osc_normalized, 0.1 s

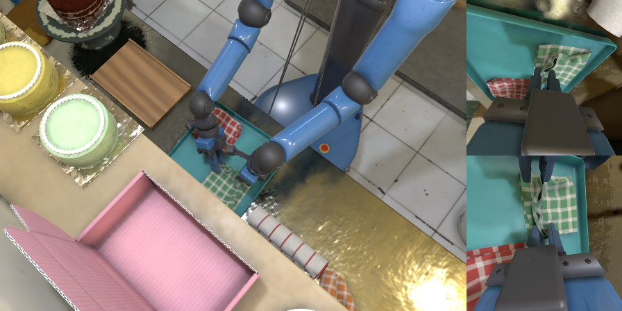R 590 -6 855, 33 53 -78, 87 14 46, 20. L 564 84 890, 19 -29 -94, 98 17 15, 16. Base. Camera 794 347 2078, -20 -26 -94, -69 73 -5

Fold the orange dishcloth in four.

[-0.036, -0.004, 0.030, 0.000, 0.000, 0.000, 0.58, -0.049, -0.009, 0.037, 0.001, -0.013, 0.001, 0.65, 0.000, 0.000, 0.000]
